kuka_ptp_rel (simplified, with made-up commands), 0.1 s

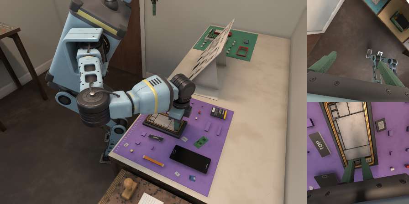R joints 122 81 -93 110 -91 87 57, 440 -453 33, 0 0 -100, 46 89 0, 18. L joints 48 103 7 123 114 -102 35, 345 429 208, 0 0 -100, 0 -100 0, 110. Torso joints 330. Base. Camera 332 -1022 689, 0 74 -68, 100 0 0

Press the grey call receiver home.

R: PTP_REL {A1 0.03, A2 0.03, A3 0.23, A4 -0.06, A5 0.42, A6 -0.21, A7 -0.10}
